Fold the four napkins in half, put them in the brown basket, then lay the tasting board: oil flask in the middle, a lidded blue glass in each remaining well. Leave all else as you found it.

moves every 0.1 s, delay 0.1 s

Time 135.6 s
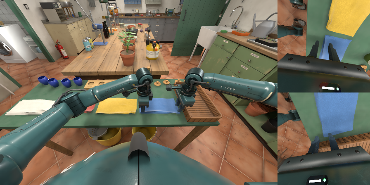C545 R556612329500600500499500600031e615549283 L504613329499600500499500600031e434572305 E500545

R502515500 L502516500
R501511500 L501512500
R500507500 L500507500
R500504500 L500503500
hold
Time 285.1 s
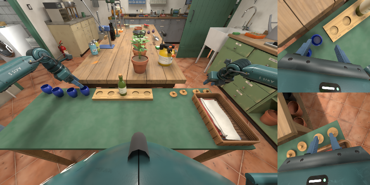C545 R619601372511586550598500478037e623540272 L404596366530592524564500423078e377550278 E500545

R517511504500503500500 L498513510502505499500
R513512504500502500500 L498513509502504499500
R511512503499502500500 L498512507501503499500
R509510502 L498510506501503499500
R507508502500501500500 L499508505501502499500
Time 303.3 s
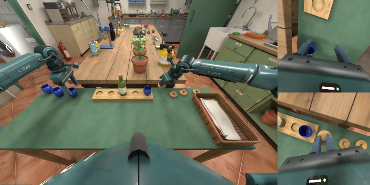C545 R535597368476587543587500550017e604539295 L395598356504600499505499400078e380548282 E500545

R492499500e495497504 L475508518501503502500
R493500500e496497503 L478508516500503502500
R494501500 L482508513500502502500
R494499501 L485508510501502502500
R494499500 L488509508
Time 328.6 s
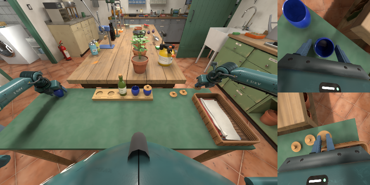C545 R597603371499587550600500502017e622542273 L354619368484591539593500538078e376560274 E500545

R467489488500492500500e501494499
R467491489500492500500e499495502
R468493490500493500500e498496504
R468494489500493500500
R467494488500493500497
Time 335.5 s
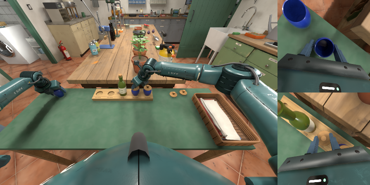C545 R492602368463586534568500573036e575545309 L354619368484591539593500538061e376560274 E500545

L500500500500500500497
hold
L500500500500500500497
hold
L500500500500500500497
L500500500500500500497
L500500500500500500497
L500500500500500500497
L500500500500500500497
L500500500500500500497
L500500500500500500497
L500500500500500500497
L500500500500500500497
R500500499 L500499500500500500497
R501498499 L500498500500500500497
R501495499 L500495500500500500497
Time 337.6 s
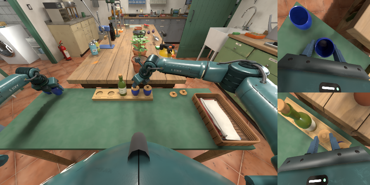C545 R495595365464586535569499572036e578542309 L354611368485591539593500536058e375557273 E500545

R516491495500505500500 L509490498500507500497
R520492494499506500500 L516491498500509500497
R525492494499507500500 L524491497500510500497
R529494495500507500500 L530492495500510500497
R530496496500507500500 L535493495500510500497
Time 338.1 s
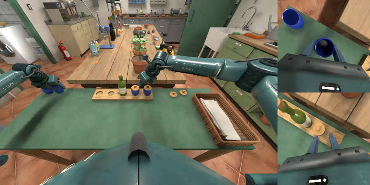C545 R506592363468586539576500565036e589539305 L364607367491591541598500521058e373556269 E500545

R529499498499508500500 L537495496500510500500
R528500500499508500500 L537497497500511499500
R528501501500508500500 L534498498500511499500
R528502502500508500500e516498490 L532499499500511500500
R529503503500508500500e515498490 L531500499500511500500
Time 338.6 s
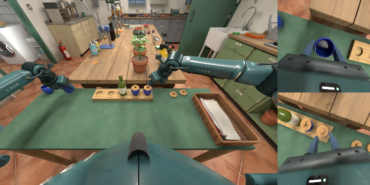C545 R524592363474587543586500551036e599539298 L385606365500591542600500499058e372556268 E500545

R529503503500508500500e514500490 L530500500500511500500
R529504503500508499500e513500489 L531500500500511499500
R529504503500508499500 L530500501500511500497
R529504504500509500500 L530500501500511500497
R529505504500509500500 L531499501500511500500
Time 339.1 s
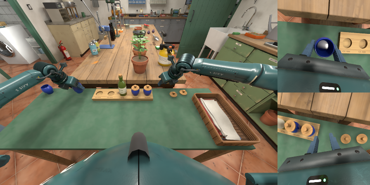C545 R538594364481587546593500538036e607539292 L401606365508591541598500480058e374558271 E500545

R528505504500508500500 L530499501500511500500
R528505504500508500500 L530500501500511500500
R528505504500508500500 L530500500500511500500
R527505504500508500500 L530499500500510499500
R527506505500508500500 L530499501500510499500
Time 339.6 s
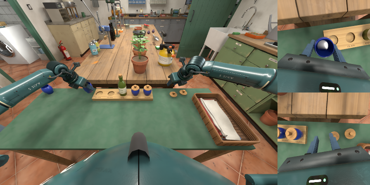C545 R554596366488587549597500523036e613541287 L417605366517591539592500460058e378560276 E500545

R527508506500508500500e506500493 L530500502500510500500
R527510506500508500500e506500493 L531502502500510500500
R527510506500508499500 L530503502500509500500
R525510506500507499500 L528504502500508500500
R524510506500507500500 L527503502500508500500
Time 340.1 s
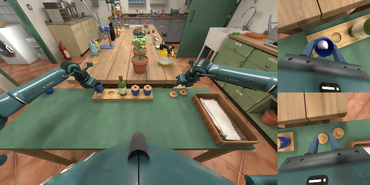C545 R568602370496587550600500508036e615542283 L434607367524591535583500444058e384562283 E500545

R522511506500507500500 L525505502500507500500
R520510506500506500500 L522505502500506500500
R516509505500503500500 L519506502500505500500
R514508504 L516506502500504500500
R511508502500501500500 L512506502
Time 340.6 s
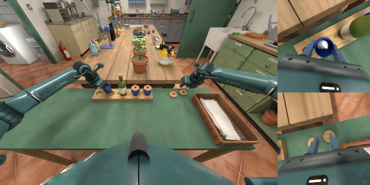C545 R579607373500587550600500500036e616544282 L446610368527591532576500436058e390565288 E500545

R507507502 L509506501
R505504502 L505505500
R503502501 L503503500
R501501500
hold
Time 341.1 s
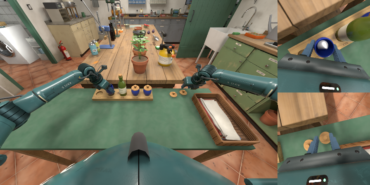C545 R581609373500587550600500499036e616545282 L448612368527591532576500435058e391566289 E500545

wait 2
L500500500
L500501500
L500502500
L500503500
L500504500
L500504500
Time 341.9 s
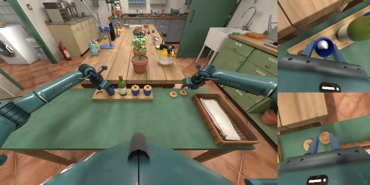C545 R581609373500587550600500499036e616545282 L448614368527591532576500435058e392567289 E500545

L500504500
L500504500
L500503500
L500503500
L500504500
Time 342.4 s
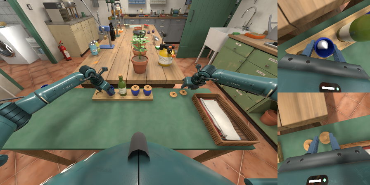C545 R581609373500587550600500499036e616545282 L448615368527591532576500435058e392567289 E500545

L500504500
L500503500
L500503500
hold
L500500500
hold
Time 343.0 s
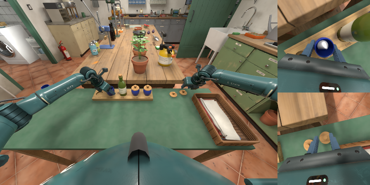C545 R581609373500587550600500499036e616545282 L448617368527591532576500435058e392568288 E500545

hold
hold
L500500500500500500497
L500500500500500500497
L500500500500500500520
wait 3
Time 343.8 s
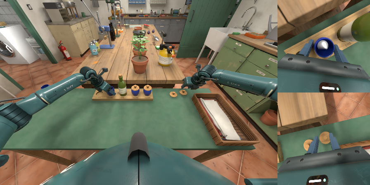C545 R581609373500587550600500499036e616545282 L448617368527591532576500435076e392568288 E500545

hold
R500501500 L500498500
R500502500 L500494499
R500503500 L499489498
R500504500 L498485497
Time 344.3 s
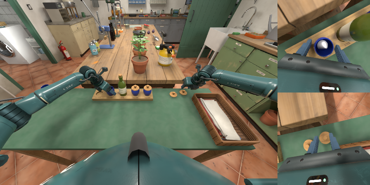C545 R581610373500587550600500499036e616545282 L448613368527591532576500435078e391567288 E500545

R500506500 L497482496
R500506500 L497480496
R500506500 L495480496500498500500
R500506500 L491482497500496500500
R500506500 L485485497500493500500
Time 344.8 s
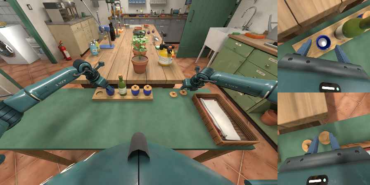C545 R581614373500587550600500499036e616547282 L445603366526591533579500439078e388563287 E500545

R500506500 L478487498500490500500
R500507500 L472488498500489500500
R500507500 L468489499500489500500
R500506500500499500500 L465492499500489500500
R500505500 L465495499500489500500
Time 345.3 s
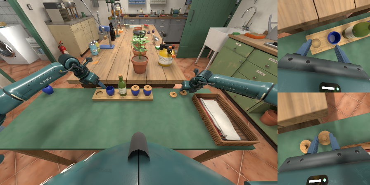C545 R581617373500587550600500500036e615548283 L430597365519591538589500455078e381559281 E500545

R500506500 L467497500500489500500
R500505500 L469499501500488500500
R500504500 L470500502500487500500
L470500503500486500500
R500501500 L470501504500486500500
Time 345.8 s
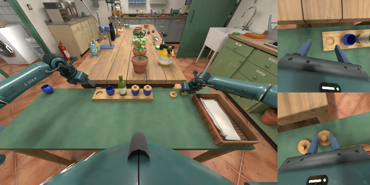C545 R581619373500587550600500500036e615549283 L412596366510590542597500478078e376557275 E500545

L470501504500487500500
L470501505500487500500
R500500500500500500497 L470502506500486500500
R500500500500500500497 L470503507500486501500
R500500500500500500497 L471503508500486501500
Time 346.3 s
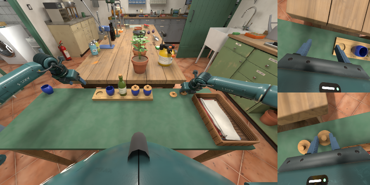C545 R581619373500587550600500500033e615549283 L396597369499590543600500504078e375556274 E500545

R500500500500500500497 L471503508500487500500
L473503508500488500500
R500500500500500500497 L476503509500488500500
L478504508500489500500
R500500500500500500497 L481504507500492500500
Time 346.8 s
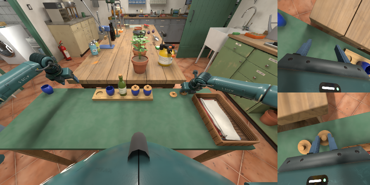C545 R581619373500587550600500500027e615549283 L381599373489591541596500527078e377556277 E500545

L485503506500494501500
R500500500500500500497 L490502504500495501500
L493501502500497500500
R500500500500500500497
hold
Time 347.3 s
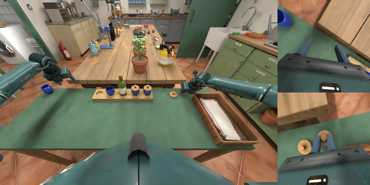C545 R581619373500587550600500500018e615549283 L376600375486591540594500534078e379557279 E500545

R500500500500500500497
hold
R500499500500500500497
R500497500500500500497 L500501500500499500500
R500495501500500500497
R500492501500500500497
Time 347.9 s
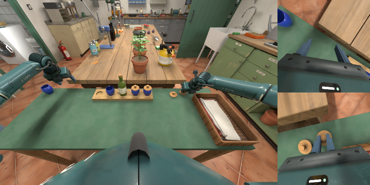C545 R581618374500587550600500500017e615549283 L376600375485591540594500535078e379557279 E500545

R500488500500500500497
R500485500500500500497
R500484500500500500497
R500484499500501500497
R500485497500502500497
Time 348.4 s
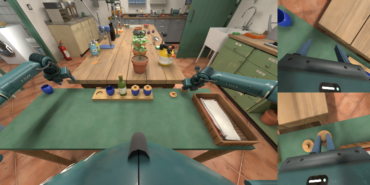C545 R581610373500587550600500499017e616546282 L376600375485591540594500535078e379557279 E500545

R498485496500502500497
R497486494500501499497
R496486491500501500497
R495486490500502500500
R494487488500502500497
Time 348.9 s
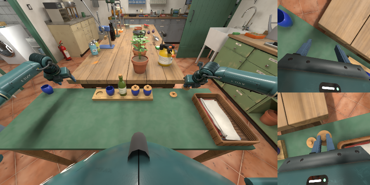C545 R579602369502586550600500496017e618543279 L376600375485591540594500535078e379557279 E500545

R493488486500501500497e504492495
R493489485500501500500
R493490484499502500500
R493491485
R493493486500501500497
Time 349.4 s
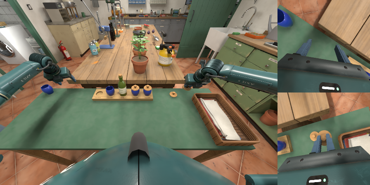C545 R575596361504587550600500494017e621540276 L376600375485591540594500535078e379557279 E500545

R495496490
R497497494
R499499497
hold
R500500500
